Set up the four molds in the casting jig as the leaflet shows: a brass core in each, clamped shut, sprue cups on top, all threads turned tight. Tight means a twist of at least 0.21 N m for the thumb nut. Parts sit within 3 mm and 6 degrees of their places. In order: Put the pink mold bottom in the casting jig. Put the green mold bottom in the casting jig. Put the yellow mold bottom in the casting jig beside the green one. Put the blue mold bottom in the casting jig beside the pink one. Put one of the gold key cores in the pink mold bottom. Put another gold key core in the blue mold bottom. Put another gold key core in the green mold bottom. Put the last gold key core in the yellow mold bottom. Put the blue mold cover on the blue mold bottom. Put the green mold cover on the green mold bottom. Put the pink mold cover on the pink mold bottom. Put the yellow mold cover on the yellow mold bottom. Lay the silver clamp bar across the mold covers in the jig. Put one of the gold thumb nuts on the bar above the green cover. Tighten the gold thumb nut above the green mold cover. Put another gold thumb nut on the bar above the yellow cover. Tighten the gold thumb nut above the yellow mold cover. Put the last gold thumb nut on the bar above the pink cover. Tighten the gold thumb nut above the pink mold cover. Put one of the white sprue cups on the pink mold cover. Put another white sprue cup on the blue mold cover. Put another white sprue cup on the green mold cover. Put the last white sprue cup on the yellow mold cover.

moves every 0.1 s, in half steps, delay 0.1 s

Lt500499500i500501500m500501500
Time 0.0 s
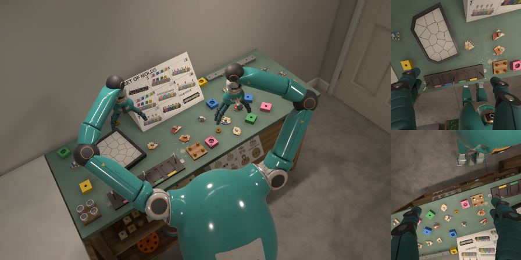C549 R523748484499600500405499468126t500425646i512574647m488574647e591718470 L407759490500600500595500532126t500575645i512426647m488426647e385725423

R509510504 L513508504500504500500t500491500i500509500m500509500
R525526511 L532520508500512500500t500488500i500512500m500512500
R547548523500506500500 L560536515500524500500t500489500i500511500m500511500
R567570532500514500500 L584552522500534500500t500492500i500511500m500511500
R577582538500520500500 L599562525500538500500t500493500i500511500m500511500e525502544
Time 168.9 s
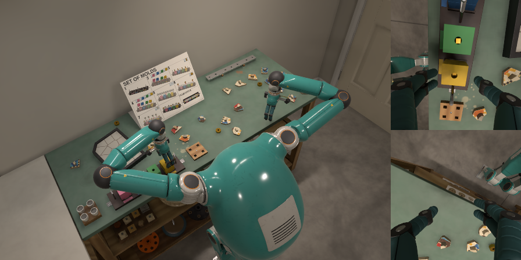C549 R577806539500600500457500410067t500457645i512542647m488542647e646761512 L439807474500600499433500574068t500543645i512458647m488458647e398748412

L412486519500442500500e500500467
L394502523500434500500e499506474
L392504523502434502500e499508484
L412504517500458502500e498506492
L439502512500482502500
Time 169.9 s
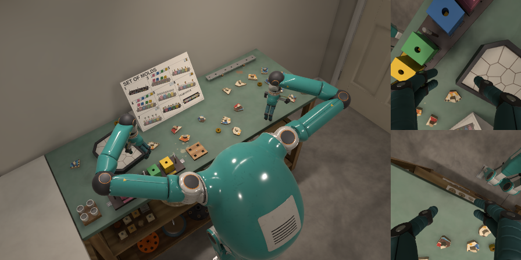C549 R577806539500600500457500410067t500457645i512542647m488542647e646761512 L409806480500600500404500528068t500543645i512458647m488458647e398750406

hold
L502500502
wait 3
B500498497
B501493489
B502486477
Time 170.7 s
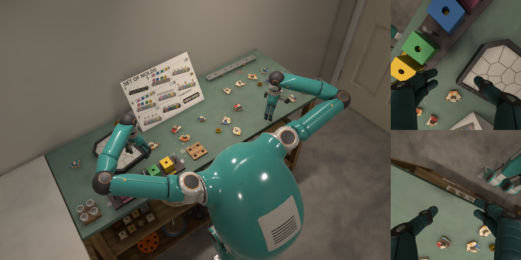C549 R578806539500600500456500410067t500457645i512542647m488542647e648761512 L410806482500600500404500528068t500543645i512458647m488458647e398750409

L503498504 B503479465
B503473456
B503469450
B503468447
B503469447
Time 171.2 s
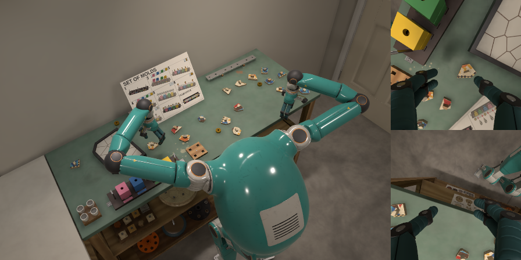C549 R607806539500600500442500418067t500457645i512542647m488542647e673761500 L432805509500600500410500543068t500543645i512458647m488458647e409750442

B503470450
B503474456
B502479464
B502485475
B501492487
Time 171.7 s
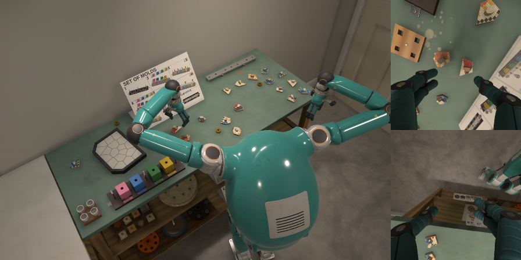C549 R637806535500600500430500429067t500457645i512542647m488542647e694761486 L459805535500600500418500558068t500543645i512458647m488458647e424750470

B501496493
B504493485
B509485470
B513477456
B515471445
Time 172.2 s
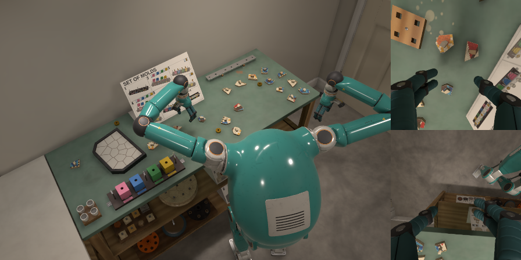C549 R648806532500600500424500435067t500457645i512542647m488542647e703761479 L471805546500600500423500564068t500543645i512458647m488458647e433750487

B516468440
B516468440
B516470443
B514474450
B511480461
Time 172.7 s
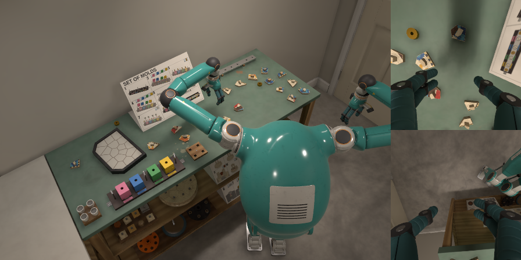C549 R682806523500600500412500453067t500457645i512542647m488542647e723761459 L512805575500600500439500579068t500543645i512458647m488458647e461750526

B506488476
B503495489
B505497489
B512493476
B520486459
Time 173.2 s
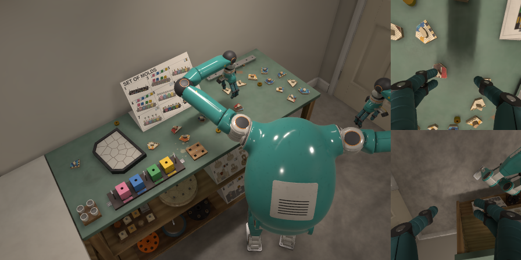C549 R692806517500600500408500461067t500457645i512542647m488542647e728761451 L528805583500600500446500584068t500543645i512458647m488458647e472750538

B527480446
B531477438
B533476435
B531478438
B526481446
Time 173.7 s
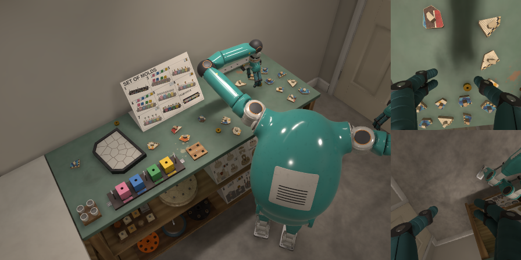C549 R717806506500600500402500482067t500457645i512542647m488542647e737761433 L571806607500600500466500594068t500543645i512458647m488458647e509750577

B519486459
B512491475
hold
hold
hold
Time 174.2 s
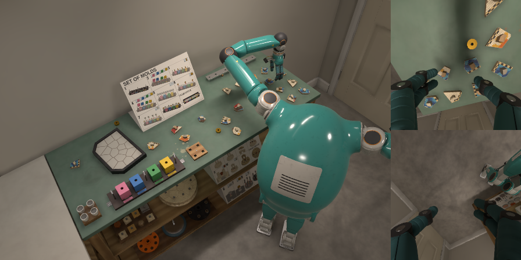C549 R728806499500600500400500492067t500457645i512542647m488542647e740761426 L594806615500600500476500597068t500543645i512458647m488458647e524750588

hold
hold
hold
hold
L484504513500498500500t500498500i500502500m500502500
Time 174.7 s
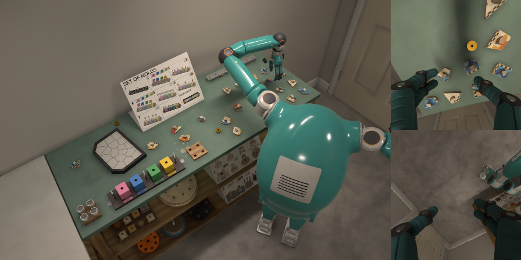C549 R728806499500600500400500492067t500457645i512542647m488542647e740761426 L593805614500600500476500597068t500543645i512458647m488458647e523750588

L465506531500494500500t500495500i500505500m500505500
L445510550500492500500t500495500
L427514563500490500500t500495500i500505500m500505500
L417518574500488500500i500502500m500502500
L415518576500486500500t500491499i500507499m500507499
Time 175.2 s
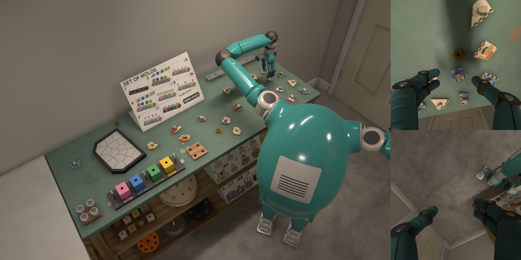C549 R728806499500600500400500492067t500457645i512542647m488542647e740761426 L580808627500600500469500595057t500538645i512463647m488463647e517752584

L415518576500486500500t500497500i500502500m500502500
L415518576502488500500t500501500
L413518576502488502500
L413516576500486502500i500499500e512504510
L419516573500486500500
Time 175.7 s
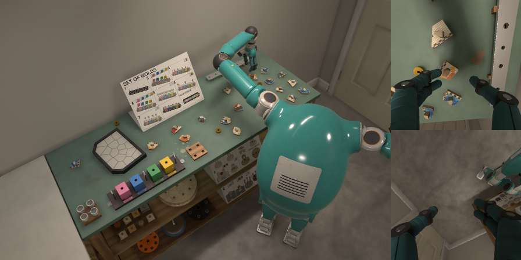C549 R728806499500600500400500492067t500457645i512542647m488542647e740761426 L555813648500600499457501590053t500536645i512466647m488466647e517755585

L424514570502488502500
L441514554502492502500
L460508536502494502500
L481502518
L495500507
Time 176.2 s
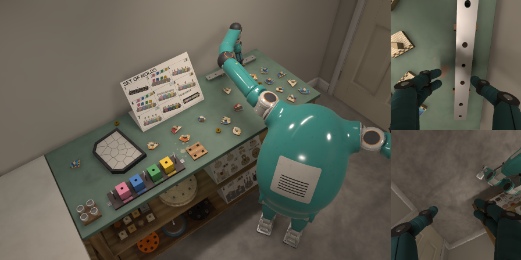C549 R728806499500600500400500492067t500457645i512542647m488542647e740761426 L539817663500600500449500586054t500536645i512465647m488466647e523758590

L500500502
hold
L500502500
L494512501
L486524501
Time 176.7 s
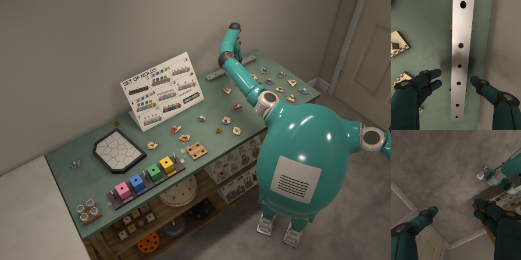C549 R728806499500600500400500492067t500457645i512542647m488542647e740761426 L538818663500600500449500586054t500536645i512465647m488466647e523758590

L482534502500498498500
L482542502
L488540500500498500500
L496532501
L500518500
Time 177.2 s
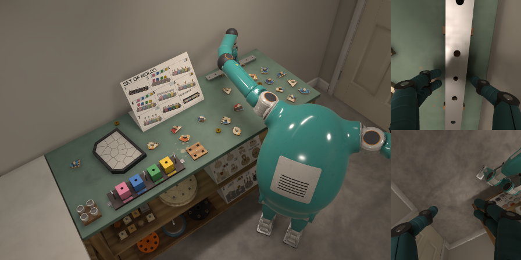C549 R728806499500600500400500492067t500457645i512542647m488542647e740761426 L535828664500600500448500585054t500536645i512465647m488466647e522762590

hold
L500500500
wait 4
L498500500
hold
hold
hold
Lt500492500i500508500m500508500
Lt500488500i500512500m500512500
